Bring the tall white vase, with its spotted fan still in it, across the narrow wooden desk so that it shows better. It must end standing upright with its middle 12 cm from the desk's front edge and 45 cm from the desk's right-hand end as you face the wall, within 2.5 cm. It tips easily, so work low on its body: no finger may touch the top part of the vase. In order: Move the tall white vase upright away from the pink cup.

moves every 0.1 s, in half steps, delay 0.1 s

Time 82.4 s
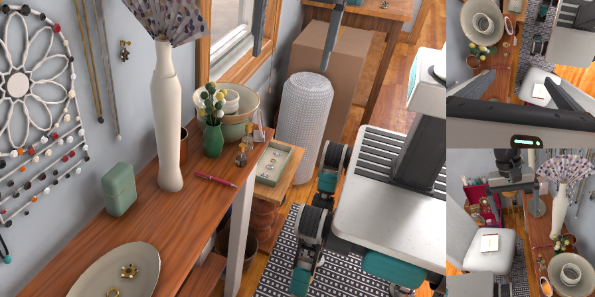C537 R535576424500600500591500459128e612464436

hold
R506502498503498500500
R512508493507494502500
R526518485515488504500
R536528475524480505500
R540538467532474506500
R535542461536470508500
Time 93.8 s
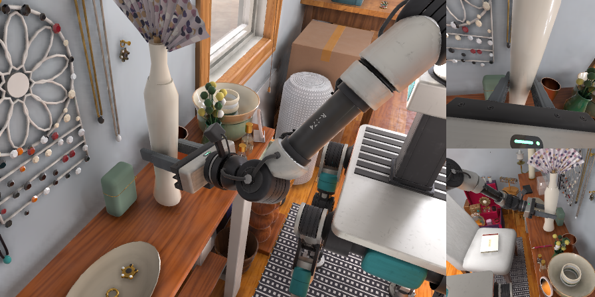C537 R466620404426526562564500577047e577537380

R492522456
R496524475
R498520491
R500514497
hold
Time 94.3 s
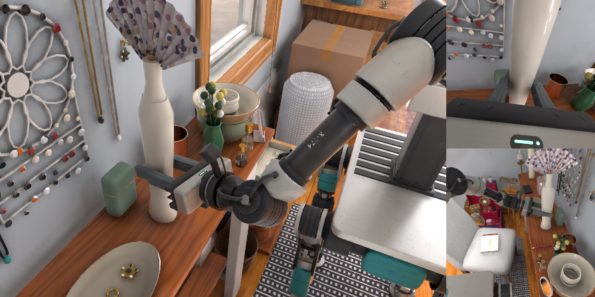C537 R465624397426526562564500577047e577545380

hold
hold
R500502500500500500540
R500502500500500500540
R500502500500500500540
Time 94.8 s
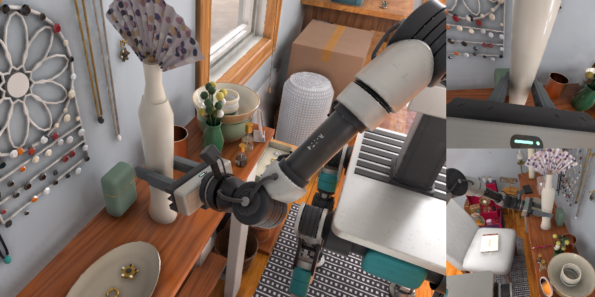C537 R465624397425525562564500577060e577546380

R500502500499500498519
hold
hold
R505500496
R513496490
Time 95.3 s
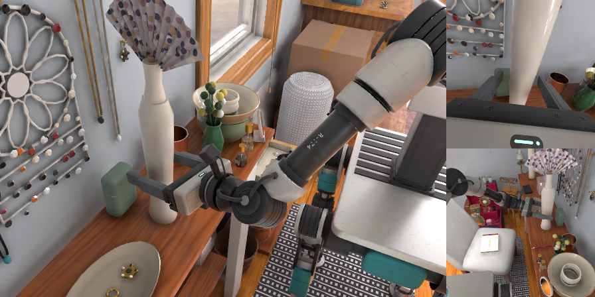C537 R465625397426526561564500577089e577546380

R528490477e513482488
R545484461e520474480
R566476445
R581466431
R590458427
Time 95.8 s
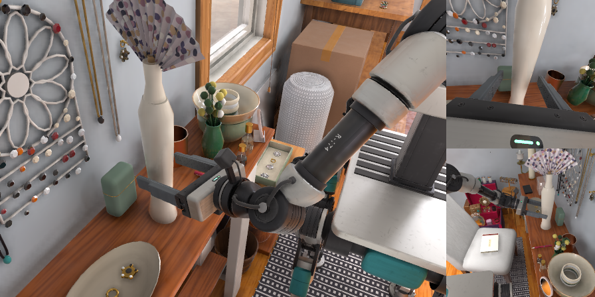C537 R473622391425526561563500577089e580542377

R589452425
R576454435
R560462450
R539476468
R521486484
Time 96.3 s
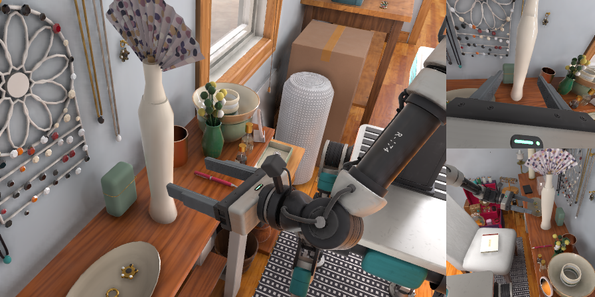C537 R488613378425526561563500577089e590532370

hold
hold
hold
hold
hold
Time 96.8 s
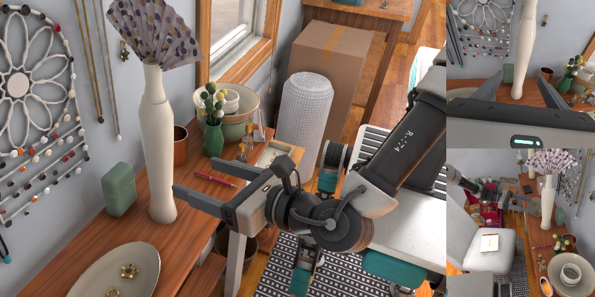C537 R490612376426526561564500577089e592530370

hold
hold
hold
hold
hold
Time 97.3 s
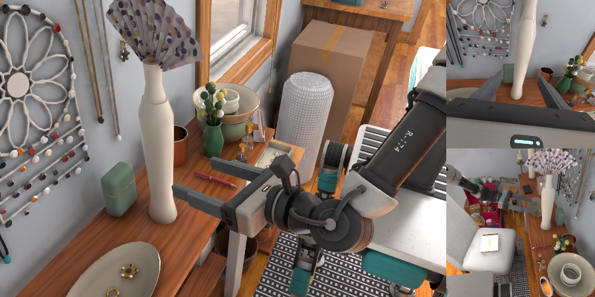C537 R490612376426526561564500577089e592530370

done
